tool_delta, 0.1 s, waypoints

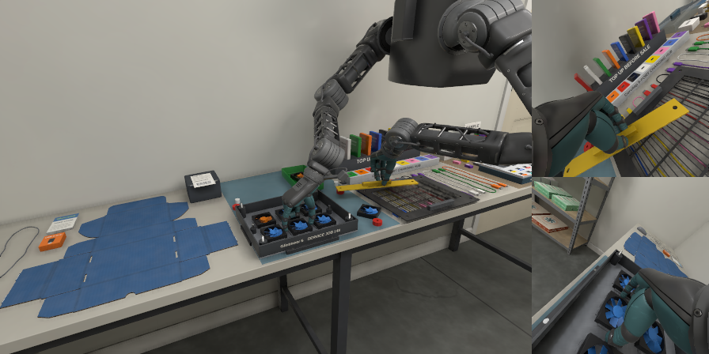R 66 468 748, 0 100 1, -94 0 -35, 45, tips 15 6 125, 15 88 126, 6 44 69, -10 40 63. L 378 427 936, 0 100 3, 12 3 -99, 7, tips 14 -35 124, 23 -57 125, 6 -58 125, -10 -43 56. Base. Camera 1292, -2 38 92, 100 6 0

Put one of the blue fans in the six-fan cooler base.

R500500500500500501501t500499500i500500500m500500504r500500502 L501499500500500500493t502486495i499509497m500507496r500500500 B500500500
